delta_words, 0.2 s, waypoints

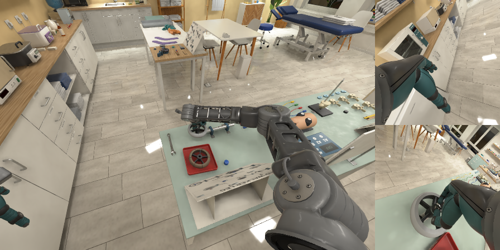R 66 671 610, 0 100 0, 67 0 74, 9, tips 17 30 107, 18 64 108, 7 43 73, -10 40 65. L -410 376 91, 0 100 0, 86 0 -51, 96, tips 15 12 123, 21 -106 124, 4 -106 125, -13 -107 122. Head -60 47. Camera 767, 0 73 68, 100 0 0

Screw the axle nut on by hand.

R away 2 ccw 29 close 1t500499500i500500500m500500500r500500500 L right 0 tipaway 0 E501500
